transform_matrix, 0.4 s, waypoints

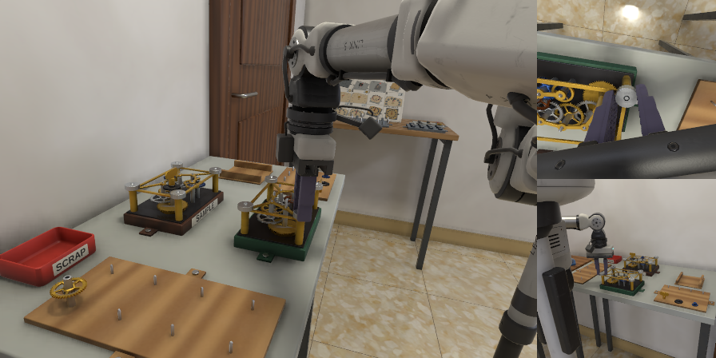R 545 41 84, 0 0 -100, -38 93 0, 24. Base. Camera 470 513 294, 25 -91 -33, -96 -29 6
matrix: -0.926 -0.378 0.000 0.545 -0.378 0.926 0.005 0.041 -0.002 0.004 -1.000 0.084; gripper: 0.024
base: 0.000 0.000 0.000

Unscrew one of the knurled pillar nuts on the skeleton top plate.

matrix: -0.230 -0.973 0.008 0.546 -0.973 0.230 -0.003 0.040 0.001 -0.009 -1.000 0.084; gripper: 0.019
